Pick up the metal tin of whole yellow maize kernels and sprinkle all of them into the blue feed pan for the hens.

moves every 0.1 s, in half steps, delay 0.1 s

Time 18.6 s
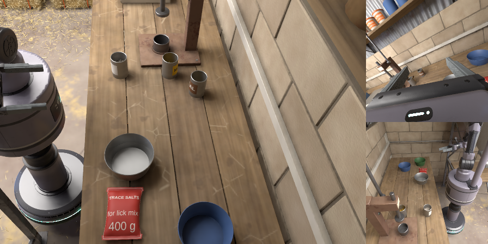C552 R417669406594515530525526407110e357594432

hold
R506500501
R519498503498498500500
R536496509494494501500
R554494514492490501500
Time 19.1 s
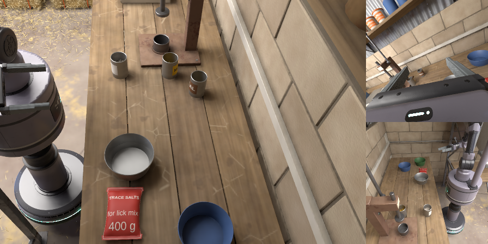C552 R421668406593516532527525407110e359594433

R574496523490488502500
R588500532488488502500
R591504542488486502500
R591510548488486502500
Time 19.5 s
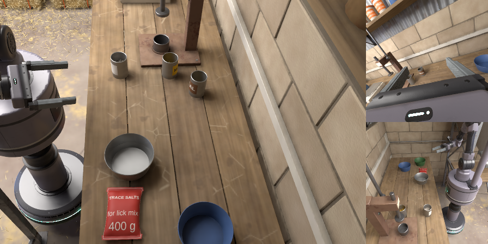C552 R436668412590520539536519408110e364593435

R587516553488488502500
R583522560489490504500
R577530565489490504500
R572534568491490504500
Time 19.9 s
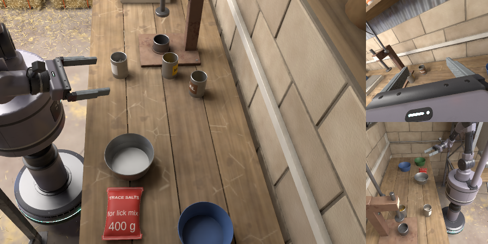C552 R457673426584527547545511412110e372594437

R568538568491490504500
R562544572491490506500
R557548575491490506500
R551550578491490506500
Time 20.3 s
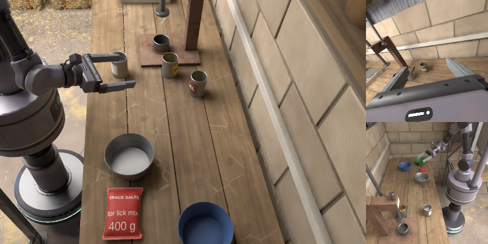C552 R471682442579533552552508415110e382596437

R548554578491490506500
R542558580493492505500
R538560580493492505500
R536560581491490506500
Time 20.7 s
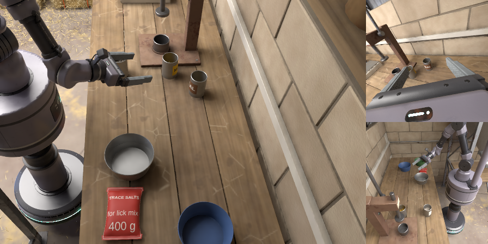C552 R481695459574539555558505419110e394599439

R531562580491490506500
R526566581491492506500
R522566581493492505500
R520566582493490505500
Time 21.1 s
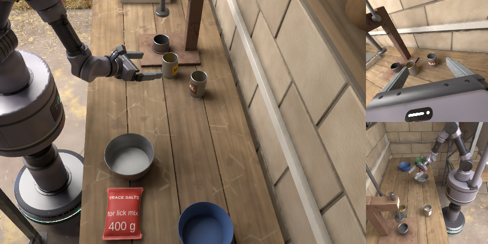C552 R487709477568546557563503423110e407606445

R516568583491490508500
R511570581491492508500
R509570582491492506500
R507570580491490506500
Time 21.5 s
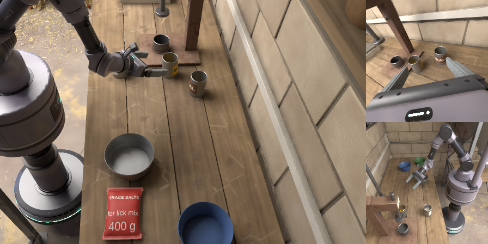C552 R490722493562552559568502427110e416612452

R503570579491490508500
R498566576491492508500
R496558566493492505500
R496548554494494503500
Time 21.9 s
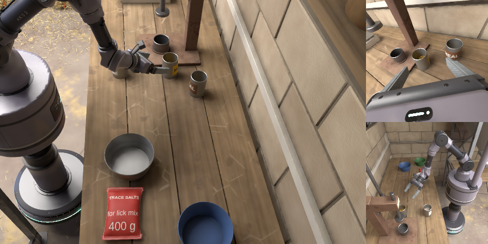C552 R491738511555559559573501432110e426623466

R497536539494496503500
R495524525
R496512513498498500500
R499504504
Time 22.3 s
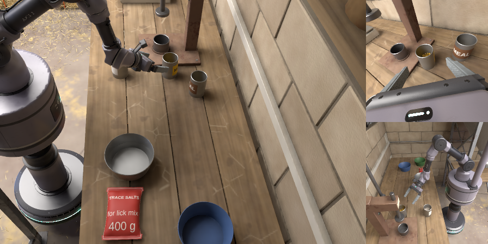C552 R490743517553561559575500434110e428626471

hold
hold
R500502502
R505510507
R513522516
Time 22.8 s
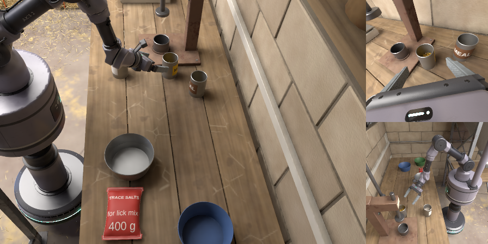C552 R490744518552561559575500434110e429627472

R524536530
R532550541
R540554547
R542552549
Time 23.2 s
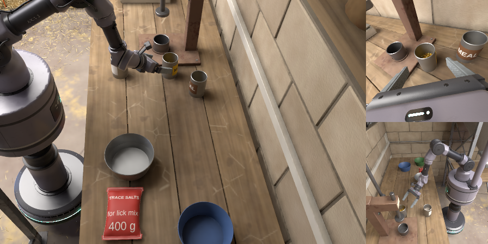C552 R496753525552562559575500434110e434638478

R536544542
R531538535
R526528530
R521522523
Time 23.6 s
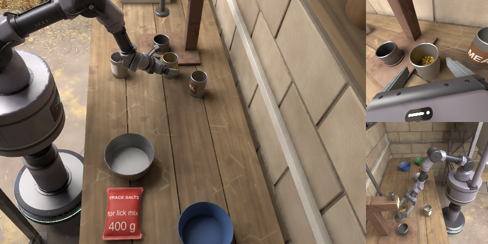C552 R503762534552562559575500434110e437649483

R515516513
R508510509
hold
hold
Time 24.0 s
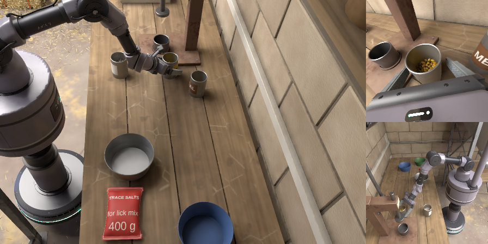C552 R506765537552562559575500434110e437652484

hold
R502500500500500500460
R502500500500500500460
R500500500500500500460
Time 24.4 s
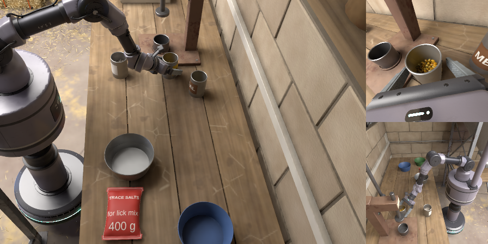C552 R506765537552562559575500434104e437652484

R500500500500500500460
R500500500500500500460
R500500500500500500490
R500500500500500500490
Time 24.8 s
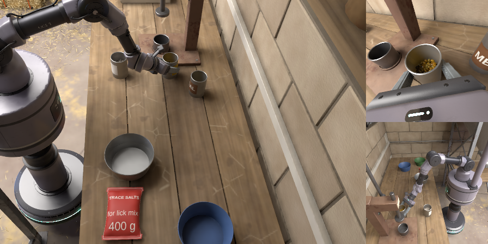C552 R506765537552562559575500434073e437652484

R500500500500500500490
hold
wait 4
R500492500
R500480498
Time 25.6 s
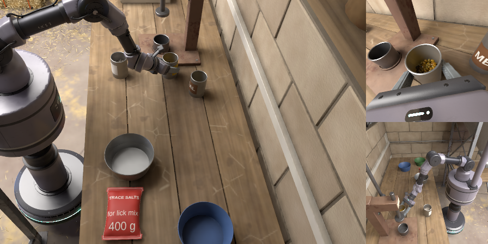C552 R506765537552562559575500434073e437651484

R504458489500504500500
R507442474500510500500
R516438446502518500500
R523444418502524500500
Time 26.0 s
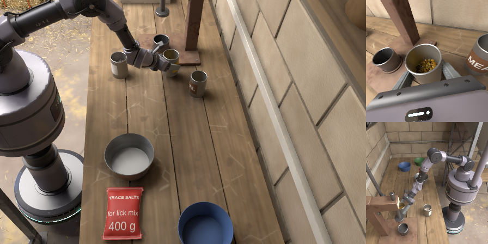C552 R507755533555561556571500430073e434641481

R526456403502528502500
R528466399504530501500
R529476397506530501500
R530480392508530500500
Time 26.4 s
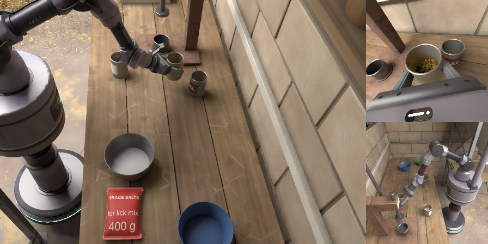C552 R512747515564560547558502418073e433635474

R530484392508530500500
R528486393509528502500
R528488391509526502500
R528490391506526501500
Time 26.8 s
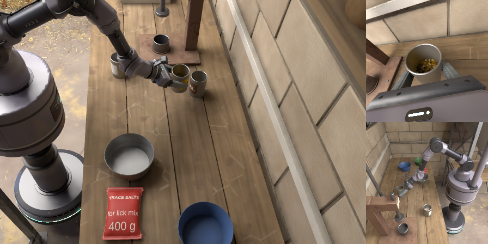C552 R519743489573559536537510408073e434632460

R528492391506526501500
R528492391508526500500
R528492391508526500500
R528494391508526500500
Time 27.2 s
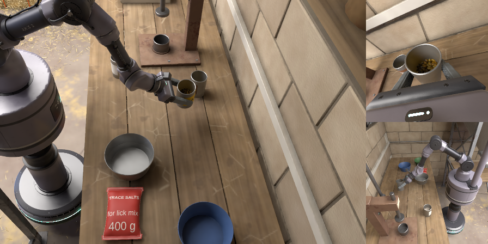C552 R525742468577558526522515404073e434632452

R526496391508526499500
R526496391508526499500
R526494391508524499500
R526494391508524499500
